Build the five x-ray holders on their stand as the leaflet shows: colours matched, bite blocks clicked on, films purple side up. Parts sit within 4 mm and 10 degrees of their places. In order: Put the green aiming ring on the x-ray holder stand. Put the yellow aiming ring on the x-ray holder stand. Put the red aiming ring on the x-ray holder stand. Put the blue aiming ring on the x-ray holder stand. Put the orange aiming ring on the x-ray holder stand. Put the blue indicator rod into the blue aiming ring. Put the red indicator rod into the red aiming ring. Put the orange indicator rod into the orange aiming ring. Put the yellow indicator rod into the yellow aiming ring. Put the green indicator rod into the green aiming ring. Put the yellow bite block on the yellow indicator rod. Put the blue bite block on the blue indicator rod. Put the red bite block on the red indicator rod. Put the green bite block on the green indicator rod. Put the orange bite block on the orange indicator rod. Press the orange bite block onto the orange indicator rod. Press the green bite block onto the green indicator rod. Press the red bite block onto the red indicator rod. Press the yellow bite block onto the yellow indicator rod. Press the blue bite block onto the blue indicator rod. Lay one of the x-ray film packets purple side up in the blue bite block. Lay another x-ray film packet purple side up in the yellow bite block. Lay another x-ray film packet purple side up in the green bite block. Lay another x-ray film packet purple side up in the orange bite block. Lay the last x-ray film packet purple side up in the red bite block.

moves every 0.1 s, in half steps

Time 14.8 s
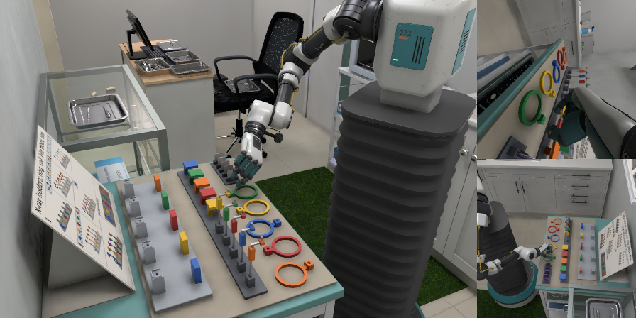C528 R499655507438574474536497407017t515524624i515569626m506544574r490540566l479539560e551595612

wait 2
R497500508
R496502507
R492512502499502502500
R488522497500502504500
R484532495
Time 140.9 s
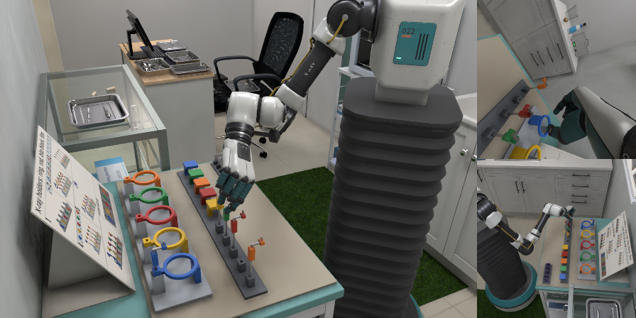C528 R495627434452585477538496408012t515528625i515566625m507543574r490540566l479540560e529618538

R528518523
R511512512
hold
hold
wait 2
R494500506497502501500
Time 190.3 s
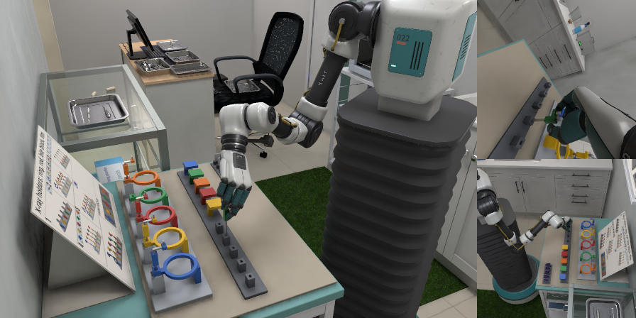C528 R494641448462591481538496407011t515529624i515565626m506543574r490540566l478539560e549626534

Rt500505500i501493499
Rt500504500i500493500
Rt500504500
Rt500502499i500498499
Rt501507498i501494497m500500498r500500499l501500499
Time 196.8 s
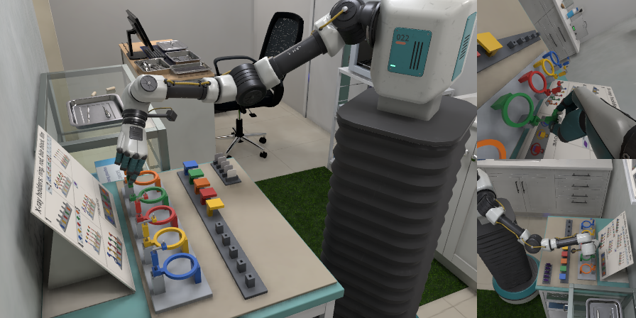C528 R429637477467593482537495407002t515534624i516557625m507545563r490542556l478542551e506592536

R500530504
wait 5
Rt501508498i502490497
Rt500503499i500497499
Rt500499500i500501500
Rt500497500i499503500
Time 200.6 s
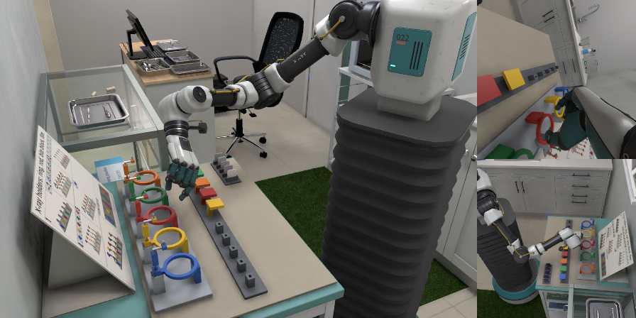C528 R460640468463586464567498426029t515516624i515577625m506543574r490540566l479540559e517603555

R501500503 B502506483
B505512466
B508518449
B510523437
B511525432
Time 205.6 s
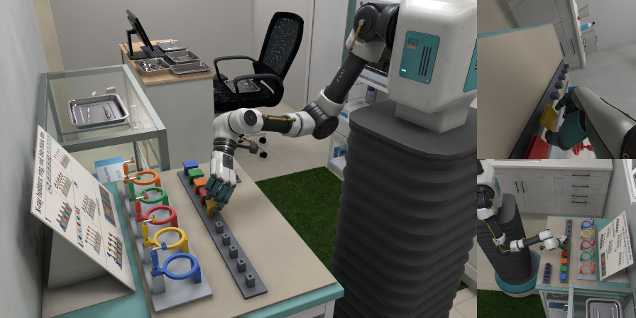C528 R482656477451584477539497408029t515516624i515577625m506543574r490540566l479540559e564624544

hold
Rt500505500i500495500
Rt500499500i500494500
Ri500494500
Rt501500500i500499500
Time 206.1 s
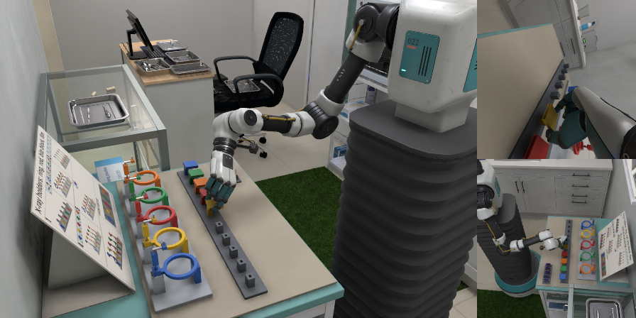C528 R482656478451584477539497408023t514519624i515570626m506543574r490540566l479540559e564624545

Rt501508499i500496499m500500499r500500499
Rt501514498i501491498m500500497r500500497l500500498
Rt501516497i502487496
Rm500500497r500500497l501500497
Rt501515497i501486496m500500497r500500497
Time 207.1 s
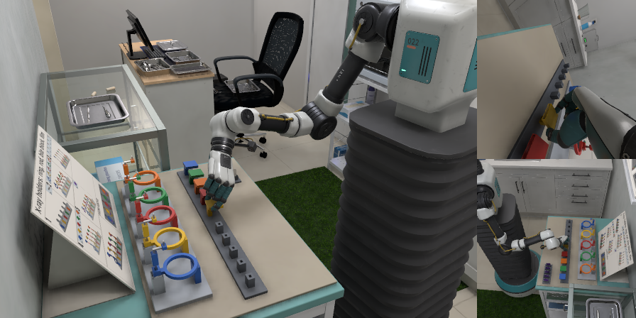C528 R481656477454586479539498408020t515521624i515569625m506544566r490540559l479540553e562624542

R499494497504500490500m500501497r500501498l500501498
R499488497
R502482497
R504476498r500501499l500501499
R503472499
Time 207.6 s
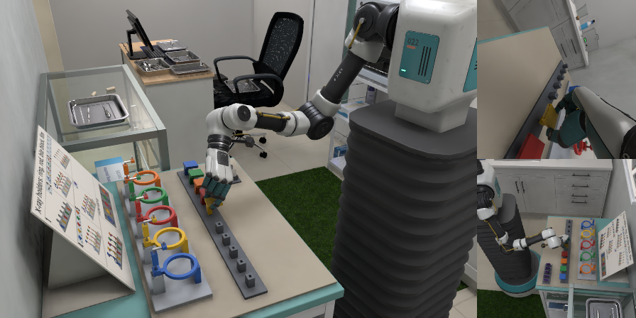C528 R481654477458589480538498408021t514521624i515569625m506545563r490541557l478541552e560623541

R501470498
R501474498r499502499
R501482498
hold
hold
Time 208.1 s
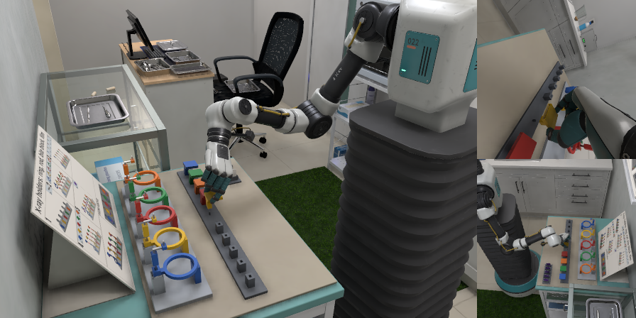C528 R481649477458589480538498408021t514522624i515569625m506545563r490543556l478542551e558622542

hold
R495486490
R487474475
R476456456499498502500
R466446441497498501500
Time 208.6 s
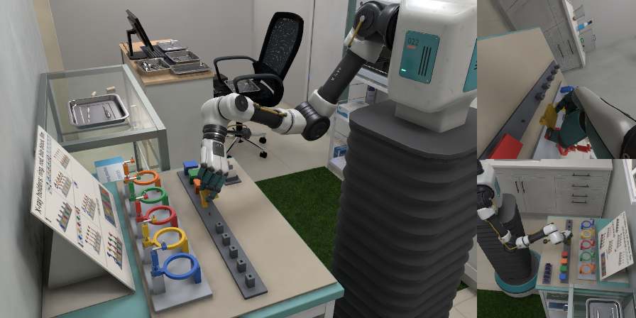C528 R479645473458588480539498408021t514522624i515569625m506545563r489543556l478542551e556621536

R457434430
R454432426498498499500
R452430422497498501500
R452434422
R451436420
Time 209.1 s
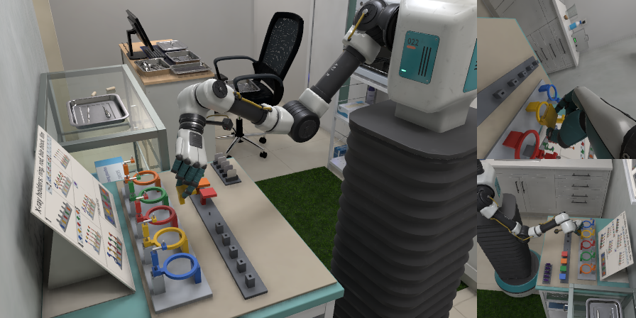C528 R465628453458588477540496409020t514522624i515569625m506545563r489543556l478542551e543612515

R453442418499498502500
R453454418497498501500
R455468424496498502500
R464482442
R478492460
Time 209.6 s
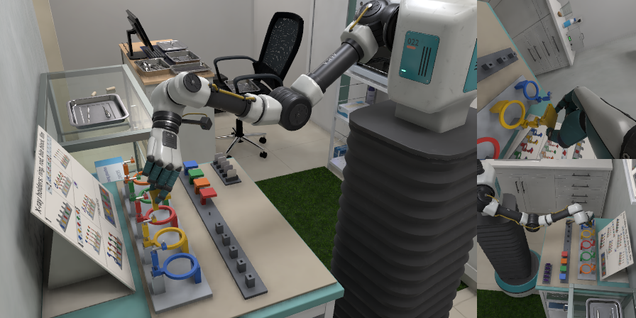C528 R454621435458588475542494409020t514522624i515569625m506545563r489543556l478542551e534596498

R491496480
hold
R503496499
hold
hold
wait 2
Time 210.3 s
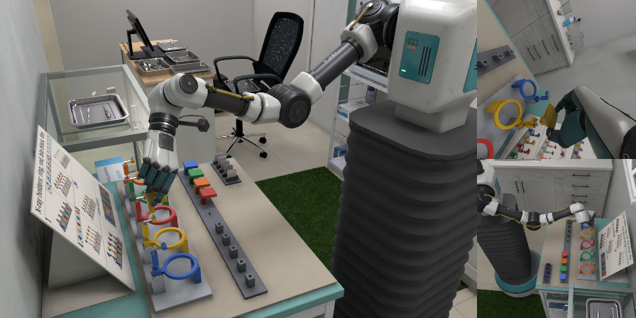C528 R453621434458587475541494409020t514522624i515569625m506545563r489543556l478542551e533593496

R504504500
R506510502499500502500
R505516503
R503514502
R503514499
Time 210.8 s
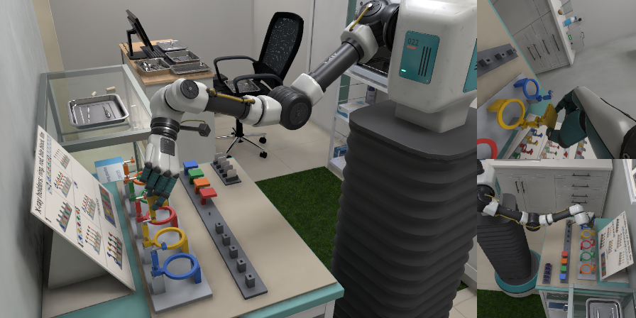C528 R453624434457587475541494409020t514522624i515569625m506545563r489543556l478542551e533595497

R504514498
hold
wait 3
Rt501508499i501493499
Rt501500500i500499500
Rt500498500i500502500
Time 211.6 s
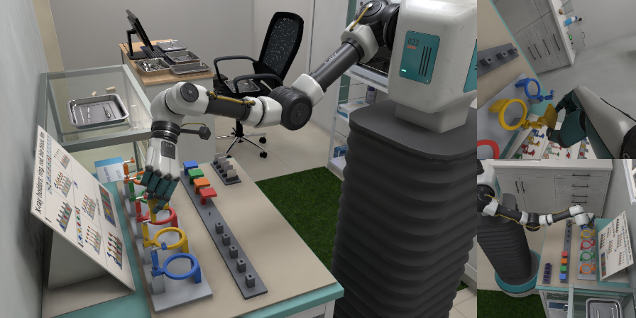C528 R454625434457587475541494409021t514521624i515570626m506545563r489543556l478542551e534595497

Rt500496500i500504500
Rt500495500i500507500m500499503r500499502l500499501
Rm500500506r501496504l501497503
Rt500499500i500503500m500499507r500499505l500499504
R504496500t501501500m500500506r500499503l501499503
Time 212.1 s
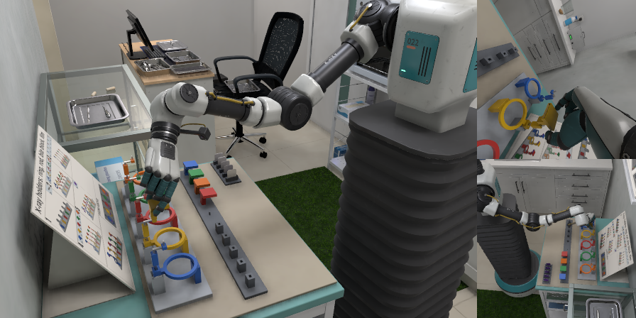C528 R453626434457587475541494409030t514516624i515577626m506544567r490541559l478540553e534595497

Rm500500505r500501504l500501504
Rl501499504
Rm500500502r500501503l501499504
Rr500500502
hold
Rr500499501
Rr500499501
hold
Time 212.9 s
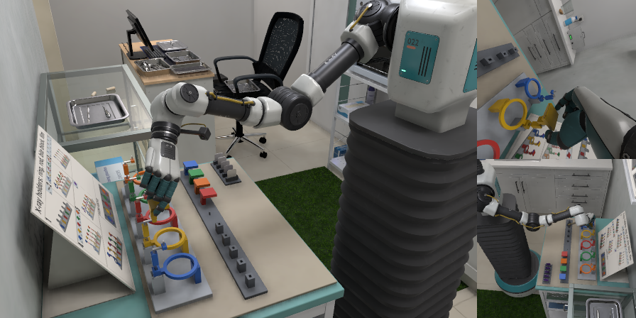C528 R454626434457587475541494409029t515517624i515577626m506543574r490541565l479539560e534595497

R504494500
hold
hold
hold
R503480502
R504464509
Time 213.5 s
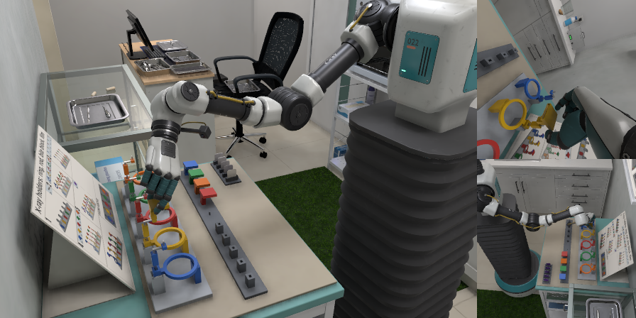C528 R454624434457587475541494409029t515517624i515577626m506543574r490540566l479539560e534595497

R505458541
R507470578502500501500
R508486607502502501500
R508494614
R509502617
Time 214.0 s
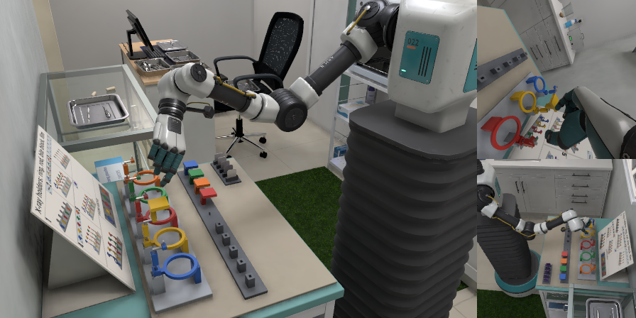C528 R455619456456587475541495409029t515517624i515577626m506543574r490540566l479539560e534602511

R509508617501500503500
R510516615
R509520612502502501500
R508526614
R508530611502502501500
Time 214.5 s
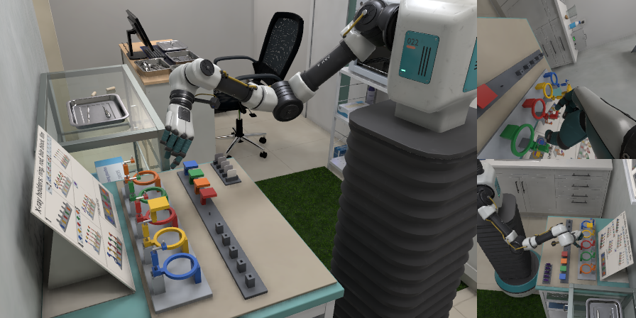C528 R456625484455586477540496408029t515517624i515577626m506543574r490540566l479539560e536606540

R508534611
R509538610
R509542610501500503500
R508546607
R509548605501502503500
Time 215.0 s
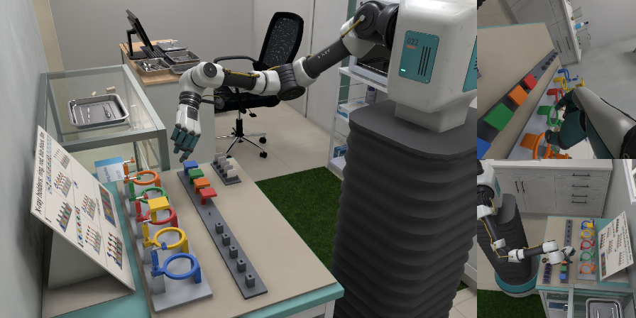C528 R457634508454586477540497408029t515517624i515577626m506543574r490540566l479539560e542600567

R509552602
R508552595
R507550587502500501500
R505540567
R504528545
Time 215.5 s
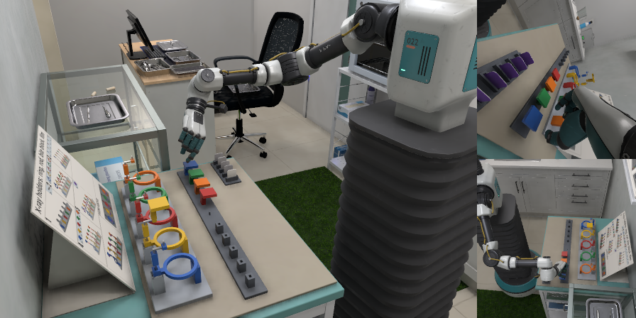C528 R458647531452585478539498408029t515517624i515577626m506543574r490540566l479539560e546593580

R504512519
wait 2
R501496498
hold
R503498499500502500500
hold
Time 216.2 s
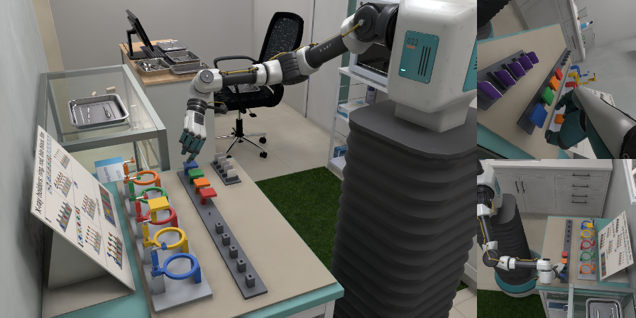C528 R459649534452585478538498408029t515517624i515577626m506543574r490540566l479539560e546592580

hold
R501494498
hold
hold
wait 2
R499498497
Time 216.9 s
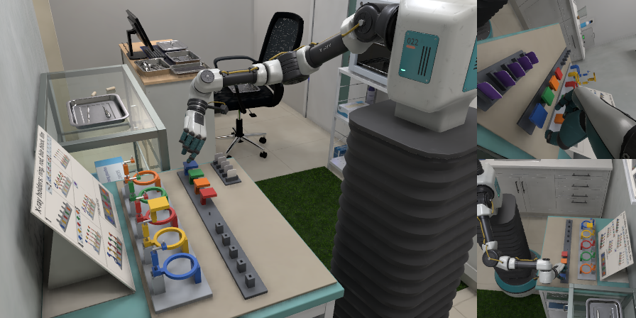C528 R459649534452585479538498408029t515517624i515577626m506543574r490540566l479539560e546592581

hold
hold
hold
R506512499498498503500
R508528498496498507500
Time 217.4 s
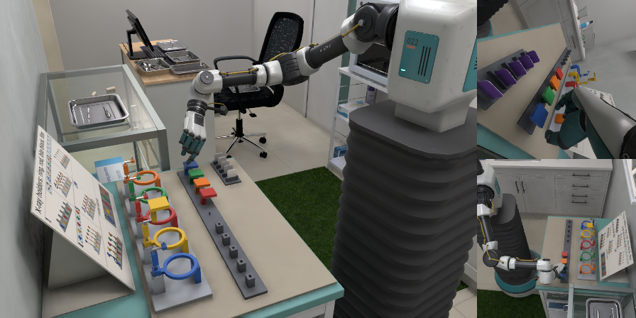C528 R458649533452585478538498408029t515517624i515577626m506543574r490540566l479539560e546593580

R508538498
R506532499
R503518499
hold
hold
Rt500505500i500494500
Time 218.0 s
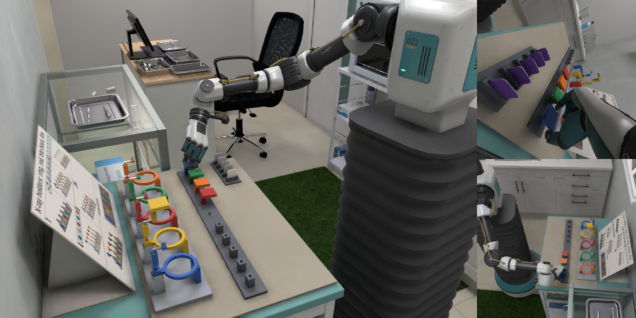C528 R459656533450583476539497408029t515517624i515577626m506543574r490540566l479539560e547596578

hold
Rt500505500i500494500
Rt500504500i500494500
Rt500500499i500498500
Rt500505499i501493498m500500499l500500499
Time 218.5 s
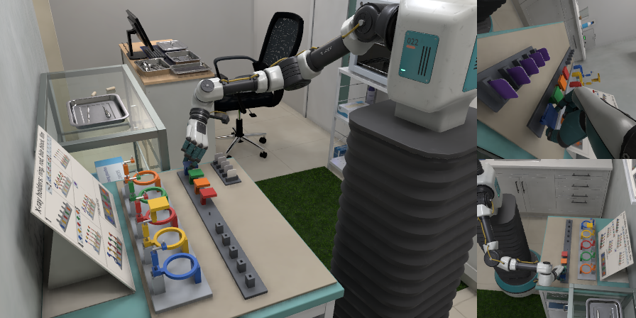C528 R459656533450583476539497408022t515521625i515571626m506543574r490540566l479539560e547596578

Rt501511498i502488497m500500497r500500497l500500498
Rt501515497i502486496l501500497
Ri501487497m500500497r500500497
Rt501515497m500500497r500500497l501501497
Ri501487497m500500497
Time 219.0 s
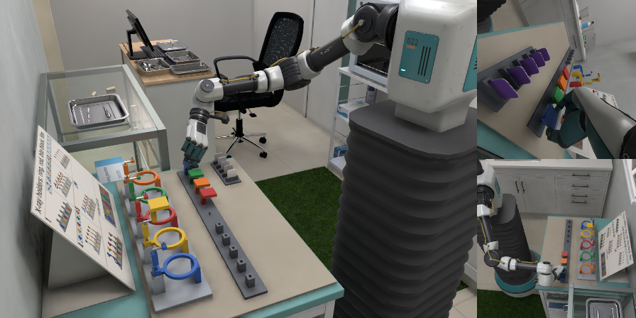C528 R459656533450583476539497408020t515522624i515570625m506544570r490540562l479539557e547596578

R499496497502500497500m500500497r500500497l500500498
R499496497504500493500m500500497r500500497l500500498
R498494496505500492500
R498494496505500492500m500500497r500501498l500501498
R498494496505500492500
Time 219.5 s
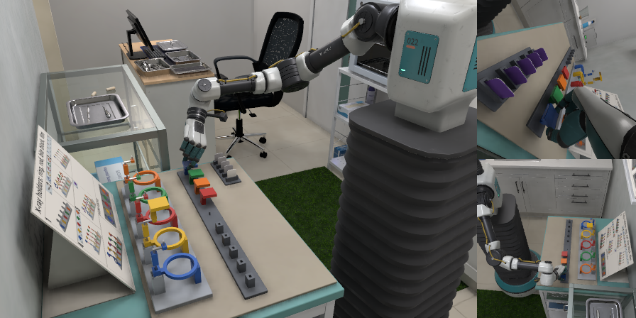C528 R458656533454586479539498408020t515522624i515570625m506544565r490540558l479540553e545597575

R500494496505500492500
R501490498m500501499r499501499l500501499
R501482498
R501476498
R503472499r500501499l500501499
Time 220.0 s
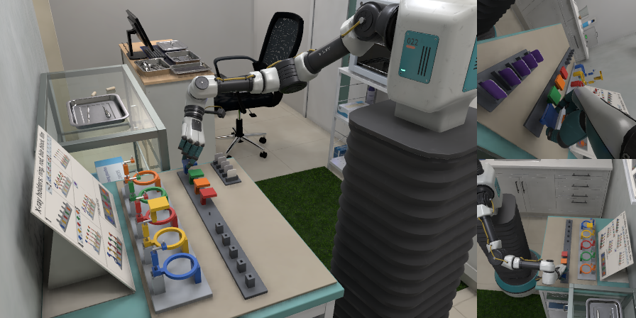C528 R458654533458589481539499408020t515522624i515570625m506545563r490542557l478541551e544597574

R503470499
R503472499
R502480497
hold
hold
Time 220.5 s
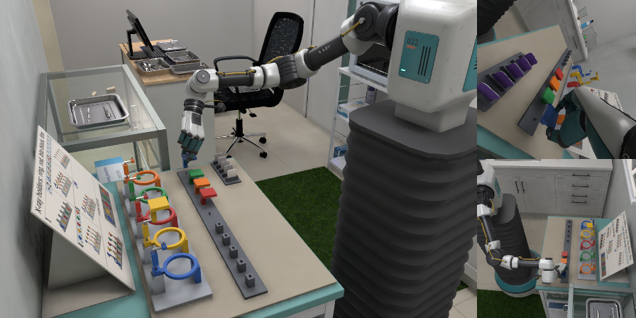C528 R458649533458589481539499408020t515522624i515570625m506545563r490542556l478542551e544594576

hold
R505484489
R508468477
R517452451
R526448429498500499500
R533450407
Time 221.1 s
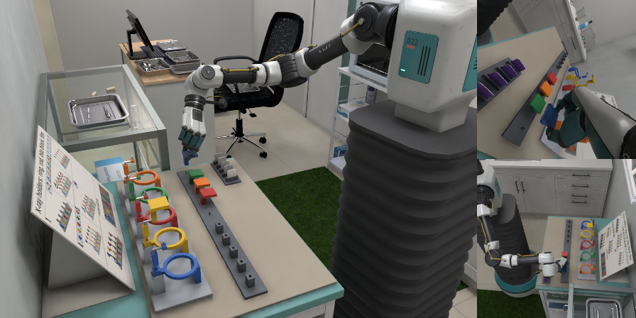C528 R461642525458589481539498408020t515522624i515570625m506545563r490542556l478542551e545594578

R535458397
R535464389
R533468388
R531472387
R529476386
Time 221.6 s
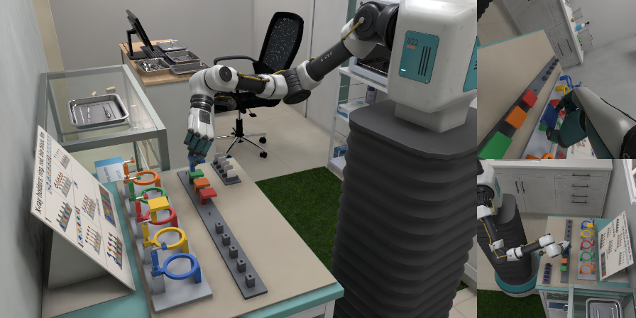C528 R469634499458589480539498408020t515522624i515570625m506545563r490542556l478542551e546605565

R525478386
R522478386
R519478384499500497500
R517478383
R513480383
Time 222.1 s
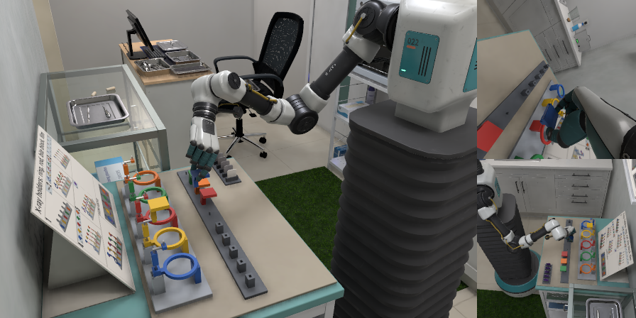C528 R474629471459589480539497408020t515522624i515570625m506545563r490542556l478542551e547616533

R506482386
R500480384
R497480385
R493480384
R487480385
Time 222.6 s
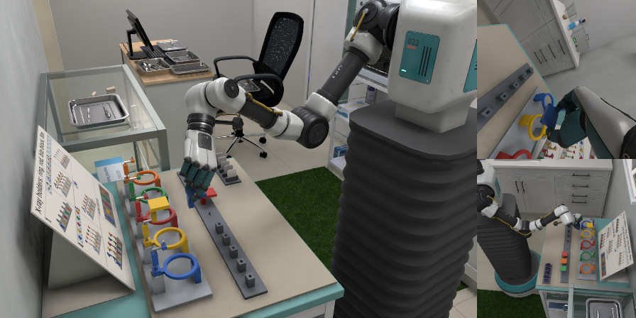C528 R473626443460589480539497408020t515522624i515570625m506545563r490542556l478542551e547611502

R479480387
R472480390
R465480398500500500500
R465480409
R470484431
